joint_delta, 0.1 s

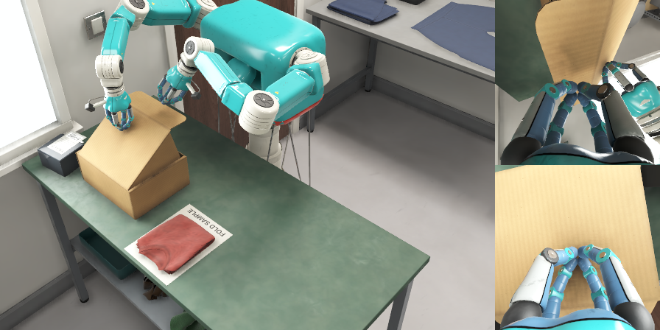R joints 113 27 -104 60 -55 79 8, 551 -68 217, 0 0 -100, -76 -64 0, 5, tips 0 -9 123, 9 0 124, 0 9 124, -9 0 123. L joints 90 38 -55 118 -106 84 143, 418 -4 286, 41 -40 -82, 71 71 2, 5, tips 0 9 124, 9 0 124, 0 -9 123, -9 0 124. Torso joints 418. Base. Camera 1192 1291 1257, -50 -58 -64, -74 67 -3

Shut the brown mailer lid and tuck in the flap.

R499500500502499498502499t500500500i499500500m500500500r500500499 L538453471456505539517499t500500500i500500500r500500500 B500500500
